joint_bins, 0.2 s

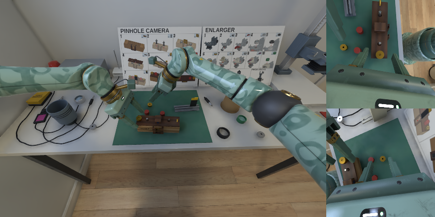R joints 88 8 -73 64 -116 81 -59, 621 63 83, 5 54 -84, 100 -9 0, 43. L joints 108 45 -109 105 -82 59 -70, 502 113 70, -6 -53 -85, -98 19 -4, 66. Torso joints 207. Base. Head 2 49. Camera 204 3 473, 65 2 -76, 4 -100 0

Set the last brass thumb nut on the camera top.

122 120 126 114 128 120 123 99 117 135 132 132 131 109 155 154 128 128 128 128 128 128
